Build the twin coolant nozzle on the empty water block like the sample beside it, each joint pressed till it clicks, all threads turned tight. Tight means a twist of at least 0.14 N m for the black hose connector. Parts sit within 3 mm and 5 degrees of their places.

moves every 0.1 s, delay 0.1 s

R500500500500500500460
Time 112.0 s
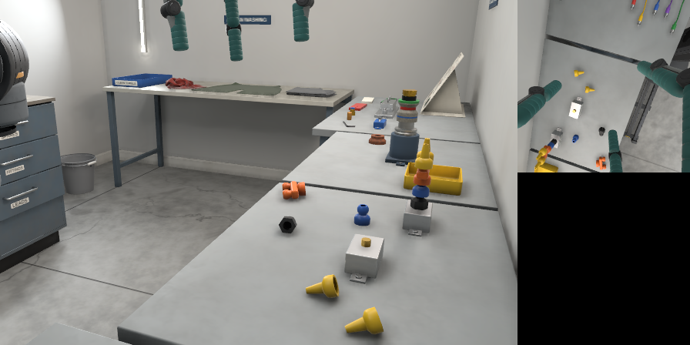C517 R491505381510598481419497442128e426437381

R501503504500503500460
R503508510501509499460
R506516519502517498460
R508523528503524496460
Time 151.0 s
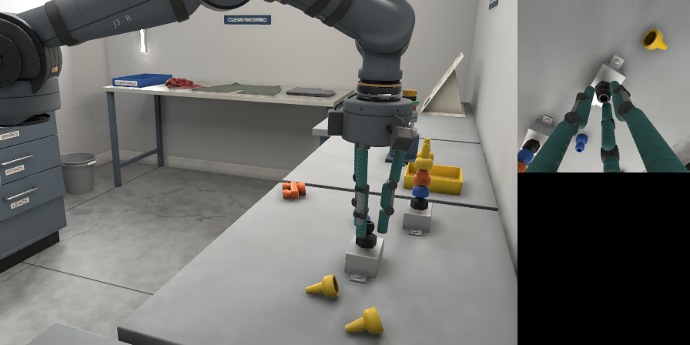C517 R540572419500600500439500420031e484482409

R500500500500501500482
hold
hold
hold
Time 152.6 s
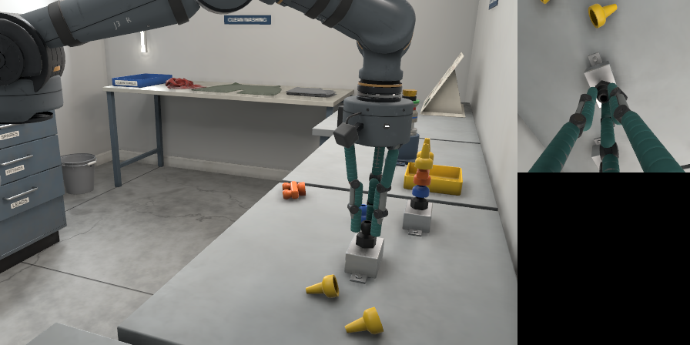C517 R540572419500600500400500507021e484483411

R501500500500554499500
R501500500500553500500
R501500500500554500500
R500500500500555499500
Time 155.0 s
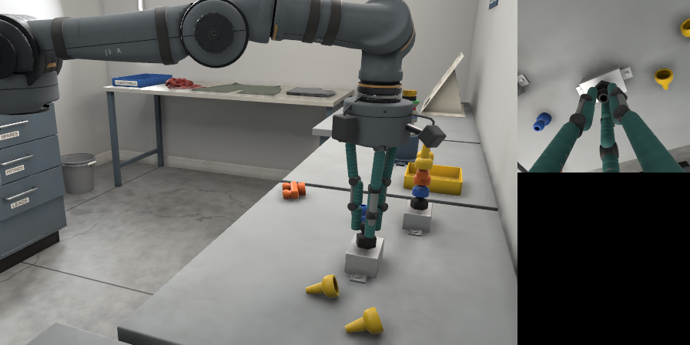C517 R540573419500600500495500400021e481500418

hold
R500500500500500500510
hold
hold
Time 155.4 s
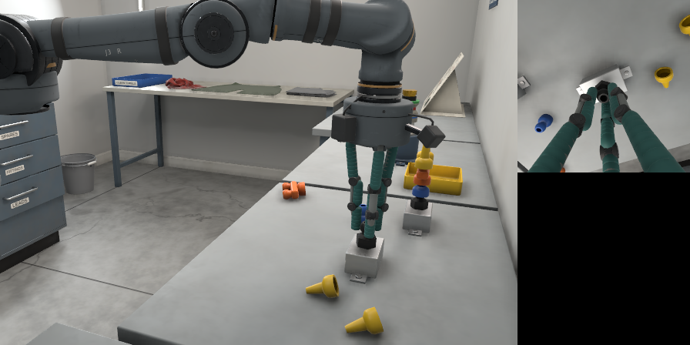C517 R540573419500600500494500400025e481501418

hold
R500500500500498500500
R500500500500482500500e500500500
R500500500500461500500
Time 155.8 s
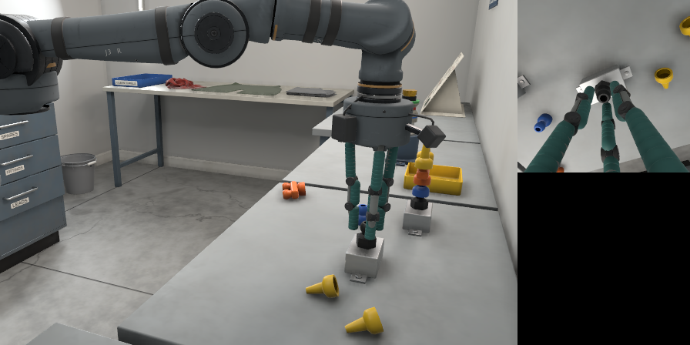C517 R540573419500600500499500400031e481500418

R500500500500450500500
R500500500500448500500
R500499500500448500500
R500499500500447500500
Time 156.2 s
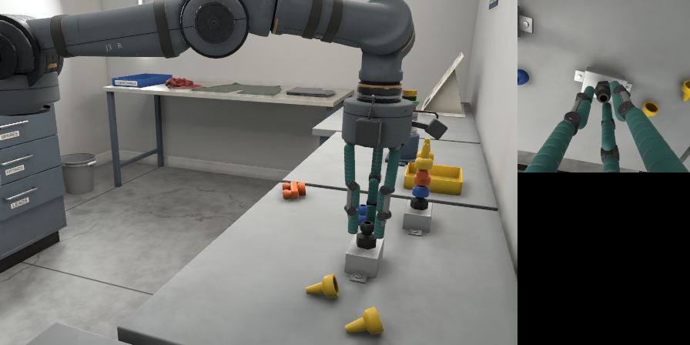C517 R540573419500600500566500425031e481497418

R501500500500447500500
R500500500500447500500
R500500500500447500500
R500500500500447500500e500494499
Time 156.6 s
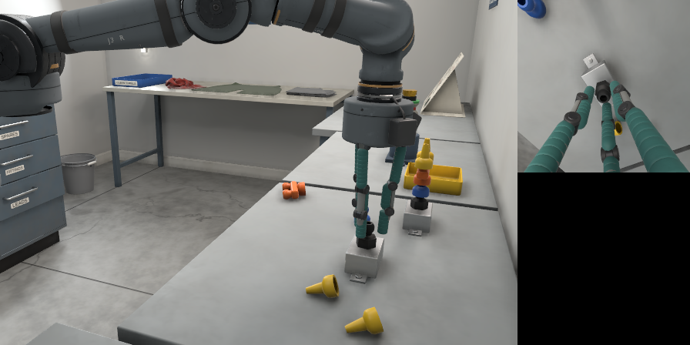C517 R540573419500600500600500494031e482493417

R500500500500447500500
R500500500501447500500
R500500499501447500500
R501500499500448500500
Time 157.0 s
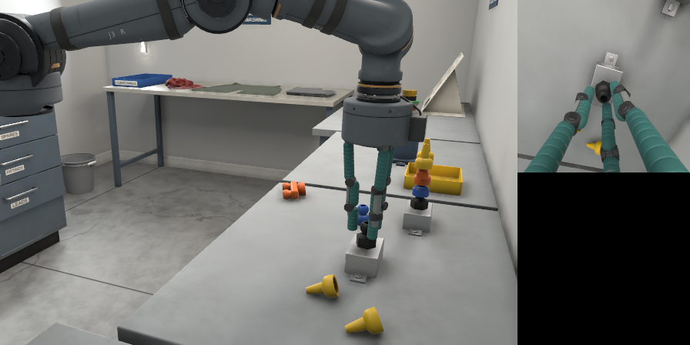C517 R540573419500600500574500568031e482489416

R500500500500447500500
R500500501500448500500
R500499500500465500500
R500500500500486500500
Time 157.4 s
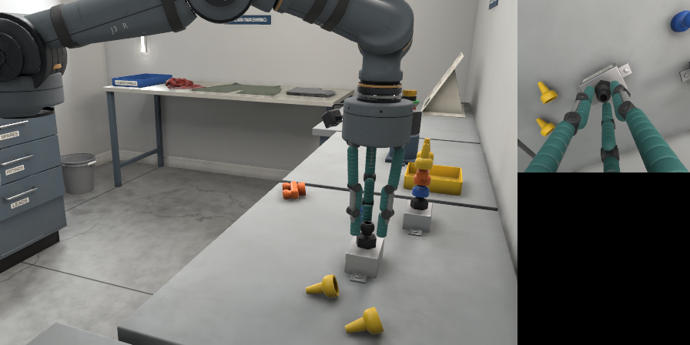C517 R540573419500600500507500600031e483486415

hold
R499500500500501500481
hold
R500500500
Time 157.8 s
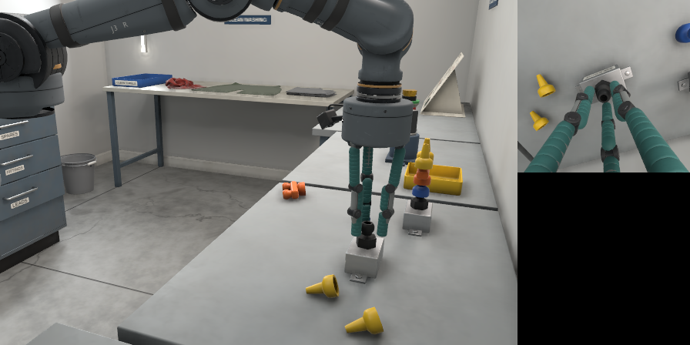C517 R540573419500600500501500600029e483485414

hold
hold
hold
hold
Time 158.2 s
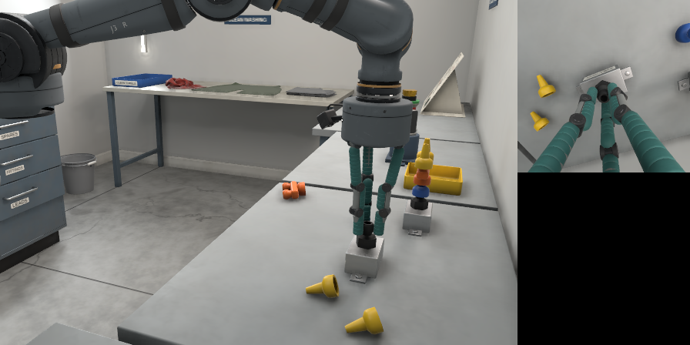C517 R540573419500600500502500600021e483485415

hold
R501500500500501500500
R501500500500518500500
R501500500500539500500
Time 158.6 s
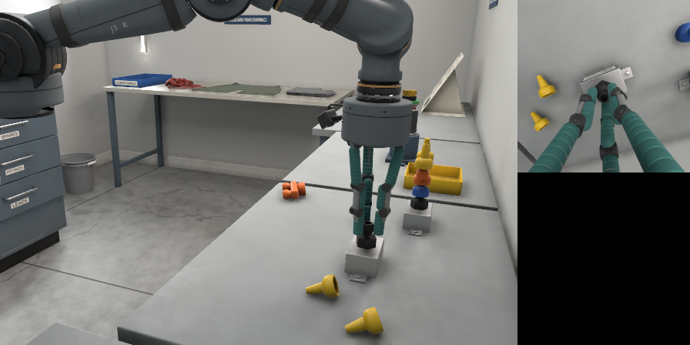C517 R540573419500600500505500600021e483485414

R501500500500550500500
R501500500500553500500
R501500500500554500500
R501500500500554499500
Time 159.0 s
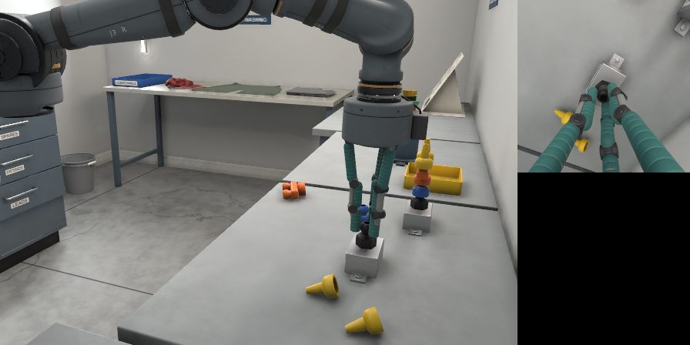C517 R540573419500600500571500570021e482488416

R501500500500554499500e497509504
R501500500500554500500
R501500499500553500500
R501500499500553499500
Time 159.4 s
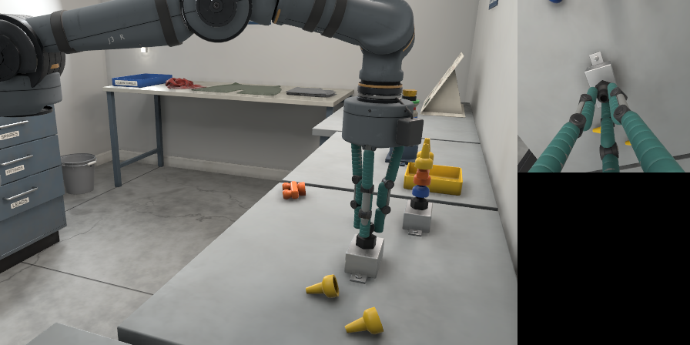C517 R540573419500600500600500497021e482492417

R500500500500553499500
R500500500500553500500
R500500500500536500500e499510502
R500500500500515500500
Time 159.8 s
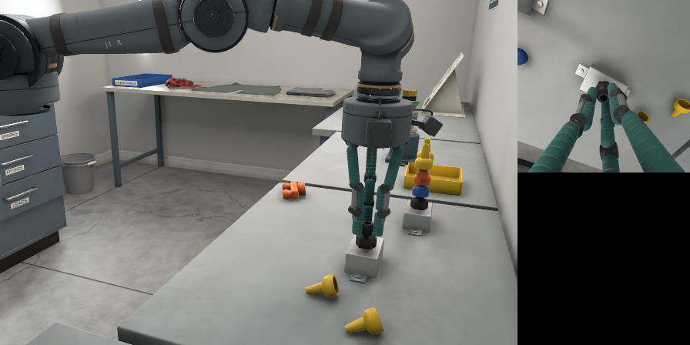C517 R540573419500600500571500430021e481495417

hold
hold
R500500500500502500515
hold
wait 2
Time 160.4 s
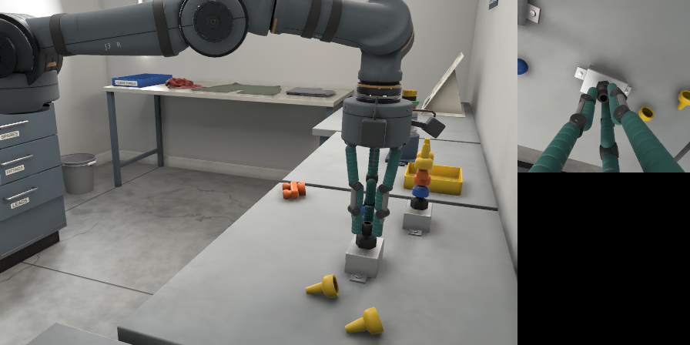C517 R540573419500600500568500427021e481497418

hold
hold
R500500500
hold
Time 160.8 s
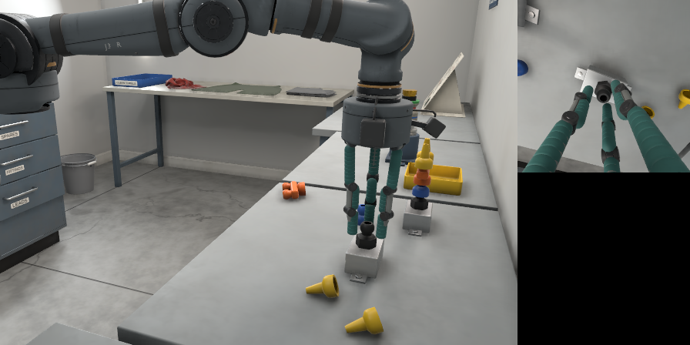C517 R540573419500600500567500426036e481497418

R500495500
R500481500
R500472502500499499500
R500475506501495497500
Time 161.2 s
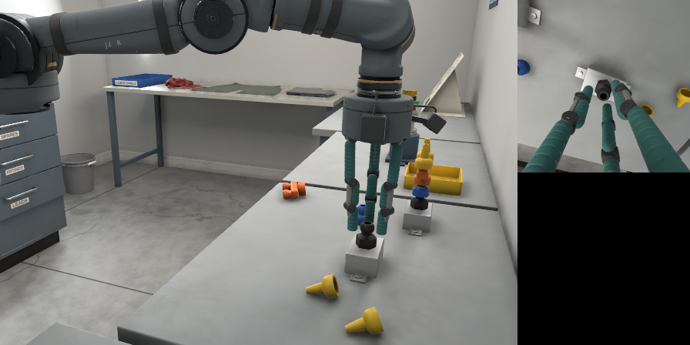C517 R540569419500600500567500426036e481495418

R499484512502489495500
R499494519502483492500
R498501524502479489500
R498505527501476486500
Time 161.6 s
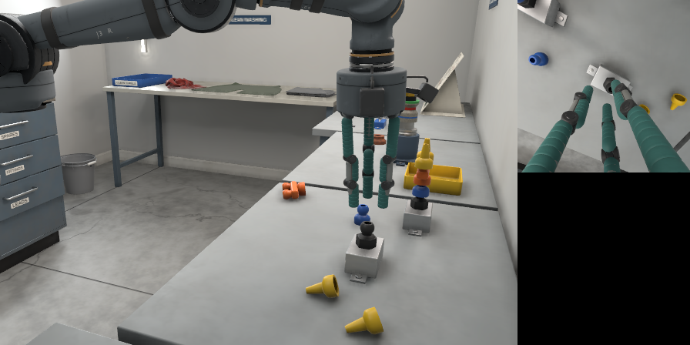C517 R540562424508600503577496437036e475489421

R497506529500473484500
R497507531499472482500
R498508533497471480500
R497508535495471479500
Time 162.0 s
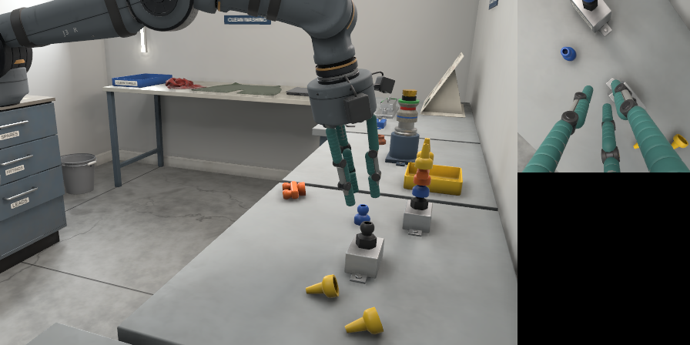C517 R539564437528595511593476471036e460489429

R497508535493472479500e461519511
R499509534492473478500
R502511530492477480500
R506514523494485486500
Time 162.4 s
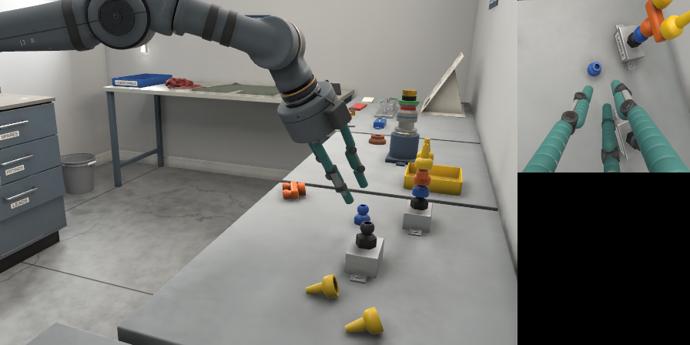C517 R538568452550584520583447514036e443497434

R507513513497492493500
R505508506
hold
hold
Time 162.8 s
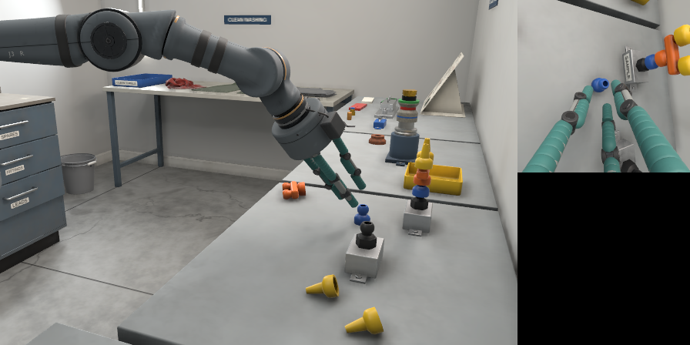C517 R540573458558578524572437529036e440504436

R499500501500500500500
R503504502
R509513504
R515520506
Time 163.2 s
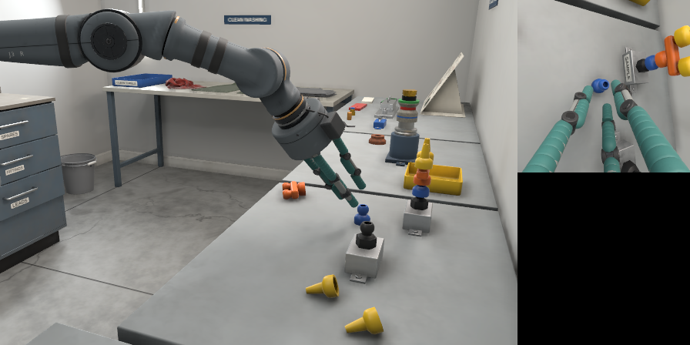C517 R541573459558578524572437529036e440504436

R516522507
R513517505
R506508502
hold
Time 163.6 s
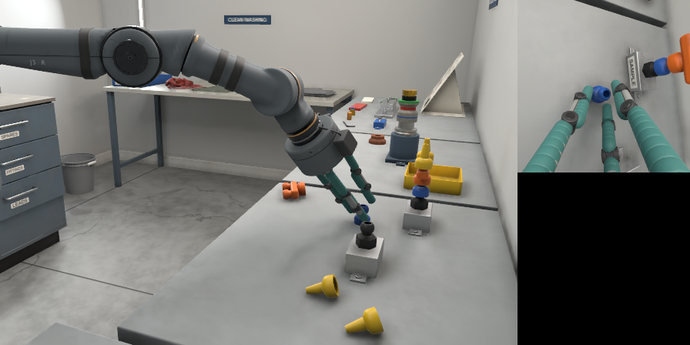C517 R547582461558578524572438530036e447510438

hold
R500500501500500500464
hold
hold
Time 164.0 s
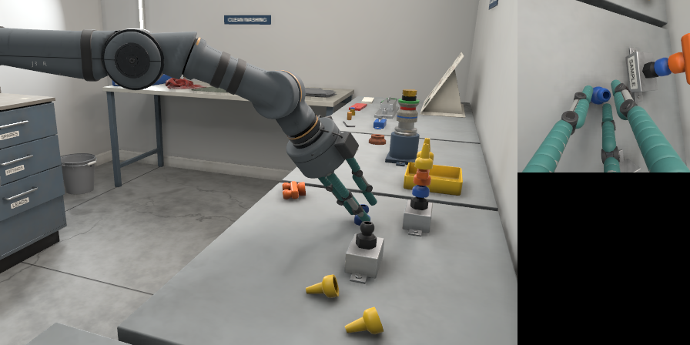C517 R547582461558578524572437529036e448511438

hold
hold
hold
hold
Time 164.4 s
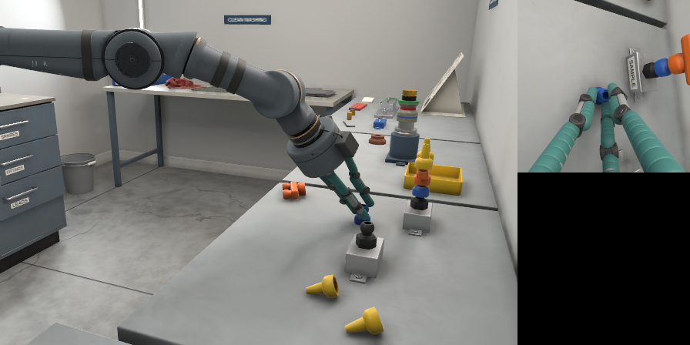C517 R547582462558578524572437529022e448511438

R500501500
hold
hold
R500489500
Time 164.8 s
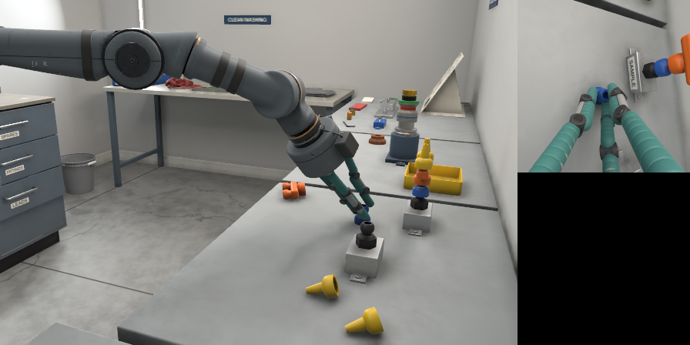C517 R547582462558578524572437529021e448511438

R500476499
R499467496500501500500
R498467489500502501500
R495470472500504501500e491481487
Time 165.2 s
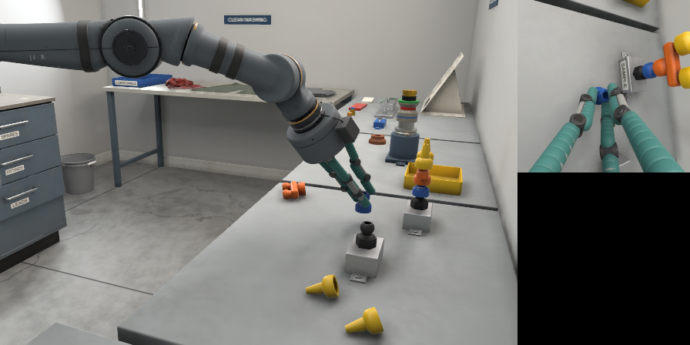C517 R547574461558578523572437529021e446505438

R492474454500507501500
R490478444501509500500
R488482441500509500500
R489486442500509501500
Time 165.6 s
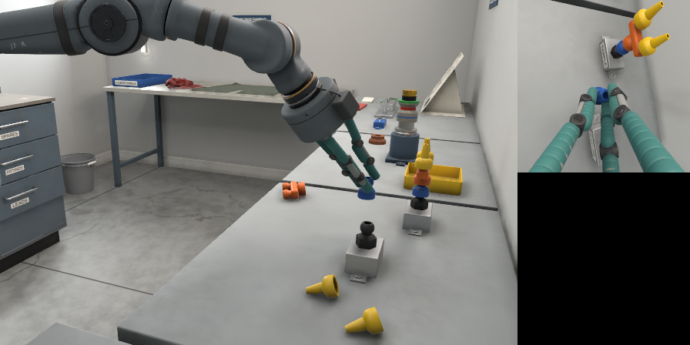C517 R544562444560578518575437521021e441497430

R490489444500509501500
R493502460500507500500
R495514476499504500500
R498513491e500511496
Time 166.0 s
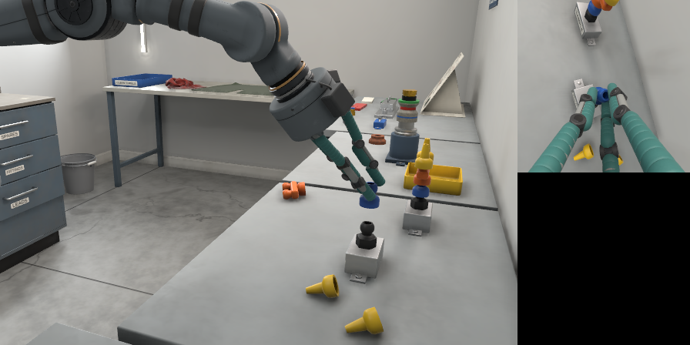C517 R539558421562578512577437512021e436492420

Re501507499
hold
hold
hold
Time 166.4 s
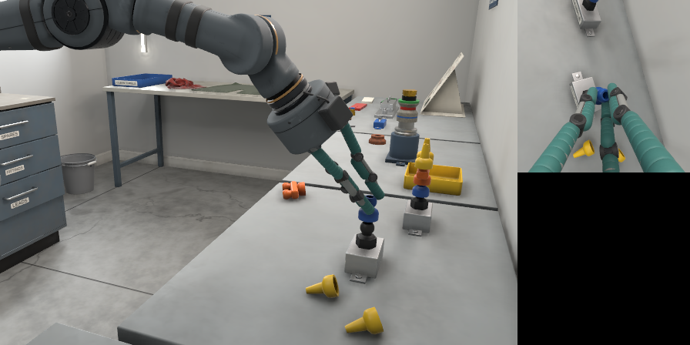C517 R539562419561578510577438512021e436495419

hold
R500506500501501500500
R500511500
R500513500
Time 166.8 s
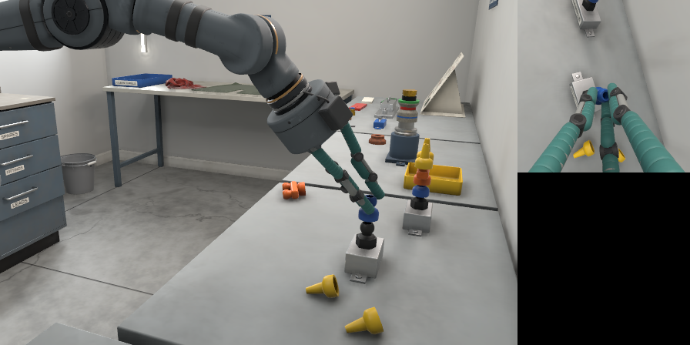C517 R539562419561578510577438511021e436495419

R500512500500500501500
R500512500
R500512501500500502500
R499516501
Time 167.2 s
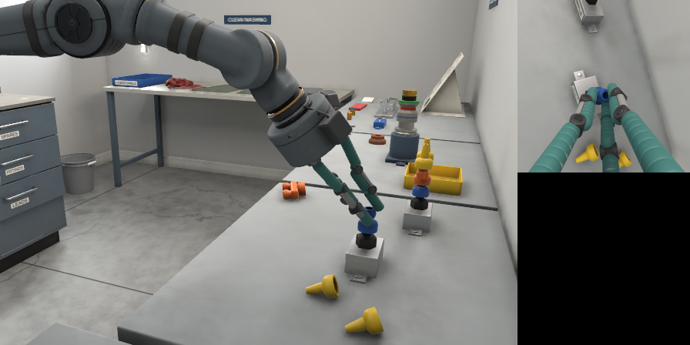C517 R539567419561578510578438510021e437498419

R498520502501500503500
R499521502
R499519502
R500510501500500502500
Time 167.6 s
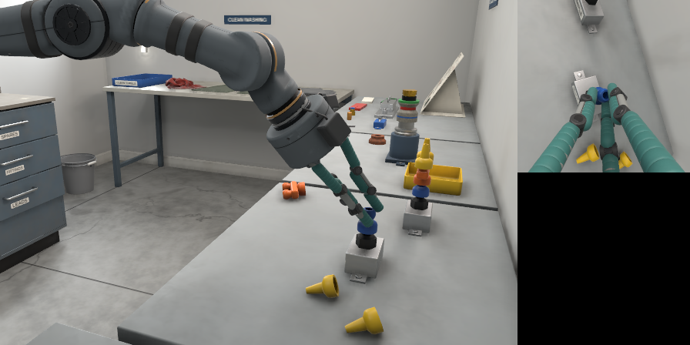C517 R539567419562578511577437510021e437499419

R500501500499500501500
R500498500
R500496500500500500500
hold
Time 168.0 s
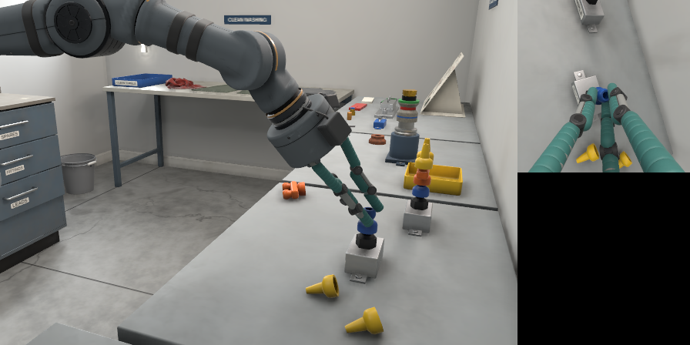C517 R539567419561578510578438510021e436498419

hold
R500496500500500500512
hold
hold
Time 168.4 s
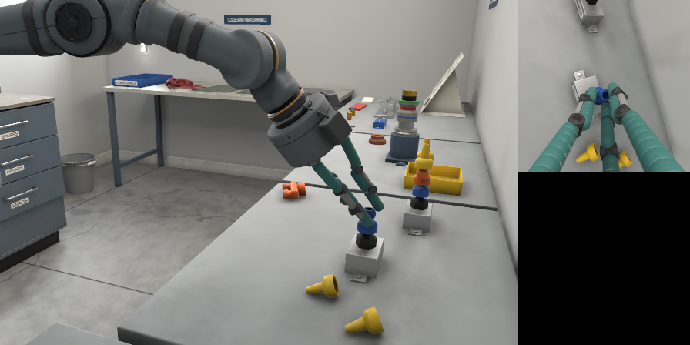C517 R539566419561578510578438510025e436497419

hold
R499500500
R491490498
R483480498500499500514
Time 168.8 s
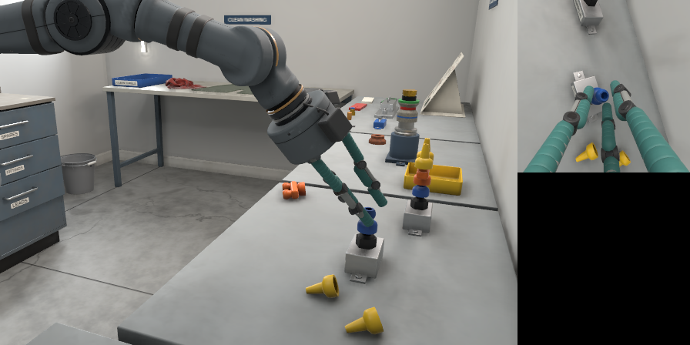C517 R539565419561578510578438510033e436497419

R484480507500498501500
R491487520500496502500
R499497539499492504500
R503504551498489506500
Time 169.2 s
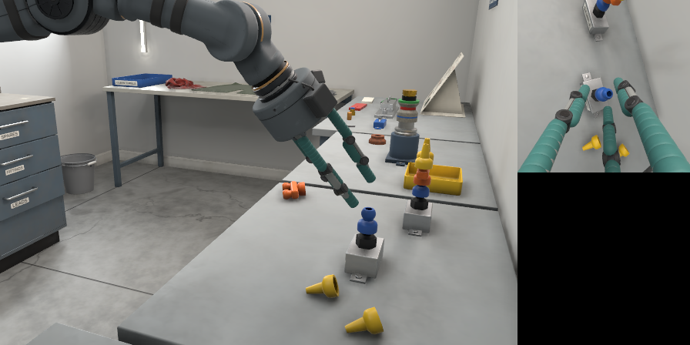C517 R533558424560579513578439514047e431490420

R504506557498488506500e520503527
R503507557498488506500e520506527
R501508557497487507500
R500508556496486507500
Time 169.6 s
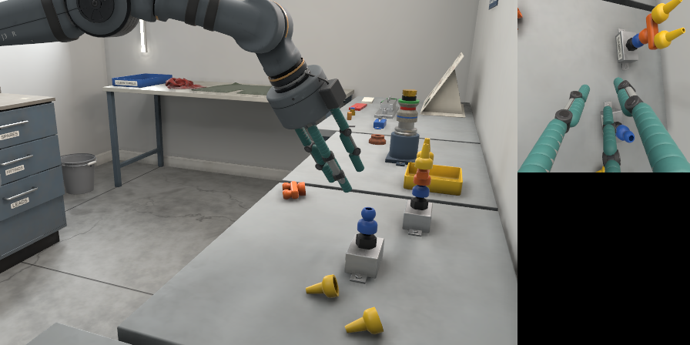C517 R534560449549585520579447530047e439491431

R497510556496486507500
R495508556496486507500
R492508552495486507500
R491508547494486507500
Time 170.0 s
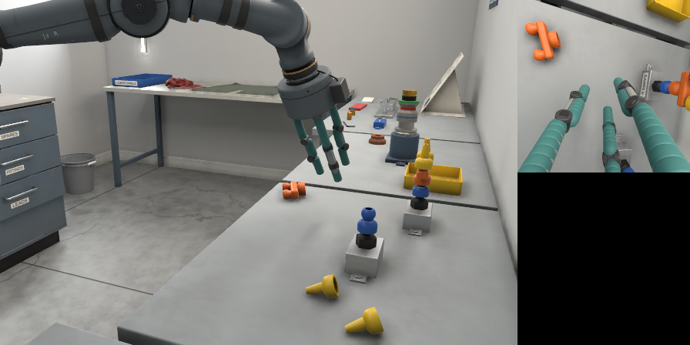C517 R533564472534591522577459550047e449491443

R488507544493487506500
R487506539492487506500
R484505534492487505500
R482505528491488505500
